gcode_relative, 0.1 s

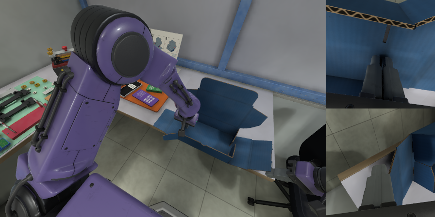R 423 -236 68, 17 51 -84, 5 85 53, 0. L 508 114 25, 27 0 -96, 1 100 0, 7. Base. Camera 115 36 576, 59 31 -75, 46 -89 0

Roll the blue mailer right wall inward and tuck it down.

T1 G91 G1 X16.0 Y14.3 Z6.4 A1.5 B-2.9 C-1.9 S0.0
T2 G91 G1 X0.0 Y0.0 Z0.0 A0.0 B0.0 C0.0 S5.5
